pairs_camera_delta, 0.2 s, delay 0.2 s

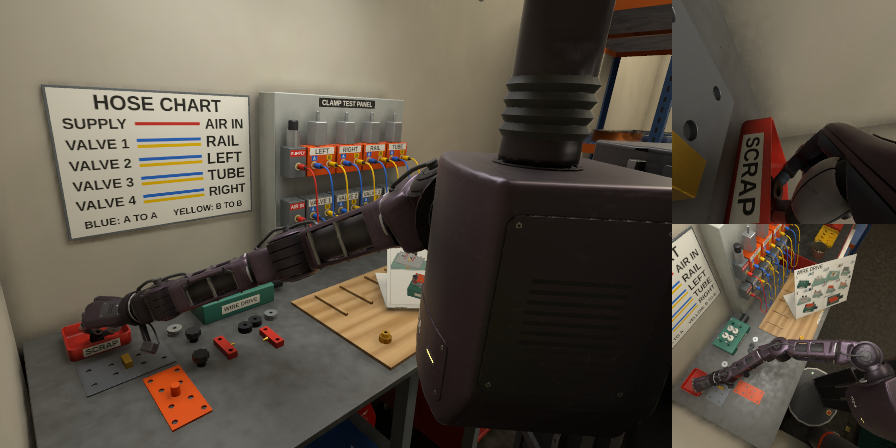R -491 222 782, -51 52 69, -86 -23 -46, 6, tips 13 27 104, 13 53 105, 5 37 54, -8 35 49, -18 35 44. Base. Camera 497, 4 -95 -30

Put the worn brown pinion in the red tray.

position x=+0 y=+0 z=+0 rotation rx=+0.0 ry=-0.5 rz=-0.2 grip=-1 thumb thumb_x=-1 thumb_y=-1 thumb_z=+0 index index_x=+0 index_y=+1 index_z=+0 middle middle_x=+0 middle_y=+0 middle_z=+0 ring ring_x=+0 ring_y=+0 ring_z=+0 little little_x=+0 little_y=+0 little_z=+0 | base forward=+0 left=+0 turn_left=+0.0
